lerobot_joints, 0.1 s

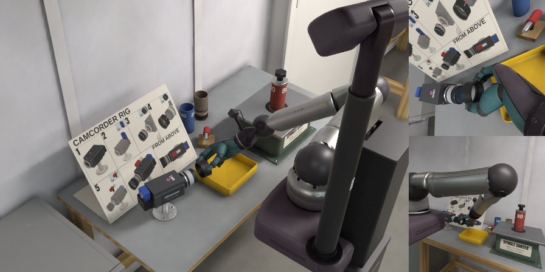R joints 88 83 62 120 125 -15 -130, 450 -18 110, 6 91 -40, 83 -27 -49, 49, tips 16 11 125, 24 75 125, 5 75 125, -10 43 56, -22 42 50. Torso joints 703. Camera -327 972 1298, 47 -60 -64, -78 -62 0
{"j1.pos": 87.7, "j2.pos": 82.8, "j3.pos": 61.8, "j4.pos": 120.2, "j5.pos": 125.4, "j6.pos": -14.9, "j7.pos": -129.9, "grip.pos": 52, "thumb_x.pos": 16.5, "thumb_y.pos": 10.7, "thumb_z.pos": 124.6, "index_x.pos": 23.6, "index_y.pos": 74.9, "index_z.pos": 125.3, "middle_x.pos": 5.3, "middle_y.pos": 75.5, "middle_z.pos": 125.0, "ring_x.pos": -9.9, "ring_y.pos": 42.6, "ring_z.pos": 56.0, "little_x.pos": -22.0, "little_y.pos": 42.0, "little_z.pos": 50.5, "t1.pos": 702.7}

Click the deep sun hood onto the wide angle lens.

{"j1.pos": 87.9, "j2.pos": 84.6, "j3.pos": 61.1, "j4.pos": 121.4, "j5.pos": 124.9, "j6.pos": -13.6, "j7.pos": -129.6, "grip.pos": 36, "thumb_x.pos": 21.1, "thumb_y.pos": 60.7, "thumb_z.pos": 107.6, "index_x.pos": 21.1, "index_y.pos": 49.4, "index_z.pos": 117.6, "middle_x.pos": 5.1, "middle_y.pos": 51.8, "middle_z.pos": 116.8, "ring_x.pos": -10.1, "ring_y.pos": 42.5, "ring_z.pos": 56.0, "little_x.pos": -21.4, "little_y.pos": 41.6, "little_z.pos": 50.7, "t1.pos": 702.8}
